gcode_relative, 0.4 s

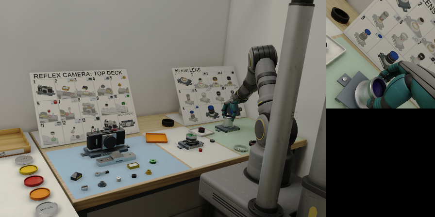R 518 -277 60, 0 1 -100, 100 -8 0, 38, tips 11 13 104, 19 64 105, 3 64 105. Base. Camera -487 790 499, 80 -54 -28, -55 -84 6

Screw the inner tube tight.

G91 G1 X-0.4 Y-0.5 Z-2.7 A0.2 B0.4 C-45.6 S23.6
M100 (thumb) 0.7 1.2 -0.8
M100 (middle) 0.7 0.9 -0.5
